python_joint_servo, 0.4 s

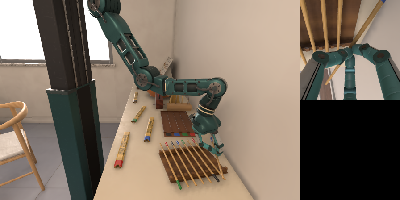R joints 17 30 67 -8 -112 -18, 554 -154 78, 40 -6 -91, 91 1 40, 2, tips 0 -3 150, 11 6 154, -11 6 154. Torso joints 761. Base. Camera 406 -682 460, -18 92 -35, 98 19 1
arm.servo_j([0.302, 0.530, 1.169, -0.145, -1.950, -0.314])
arm.gripper.move(0.002)
arm.move_thumb(0.000, -0.003, 0.150)
arm.move_index(0.011, 0.006, 0.154)
arm.move_middle(-0.011, 0.006, 0.154)
torso.move(0.761)
base.move(0.000, 0.000, 0.000)

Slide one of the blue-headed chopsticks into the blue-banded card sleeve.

arm.servo_j([0.440, 0.400, 1.411, 0.052, -1.962, 0.078])
arm.gripper.move(0.000)
arm.move_thumb(0.000, 0.009, 0.143)
arm.move_index(0.001, 0.000, 0.148)
arm.move_middle(0.000, 0.000, 0.148)
